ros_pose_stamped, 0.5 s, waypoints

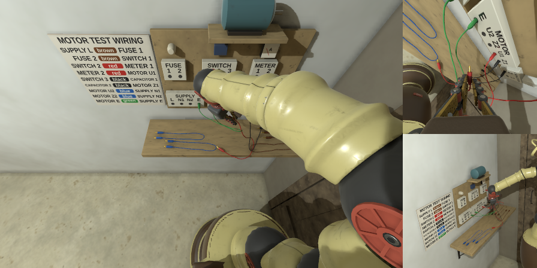R 501 33 225, 27 -44 -85, 62 -59 51, 11. Base. Camera 47 189 742, 59 -3 -81, -4 -100 0
pose: {position: {x: 0.5009, y: 0.0326, z: 0.2250}, orientation: {x: 0.891, y: 0.363, z: 0.045, w: 0.267}}
gripper: {position: 0.0113}
base: {forward: 0.0000, left: 0.0000, turn_left: 0.000}

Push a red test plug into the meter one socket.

pose: {position: {x: 0.5251, y: -0.0208, z: 0.2863}, orientation: {x: 0.888, y: 0.218, z: 0.093, w: 0.393}}
gripper: {position: 0.0000}
base: {forward: 0.0000, left: 0.0001, turn_left: 0.000}
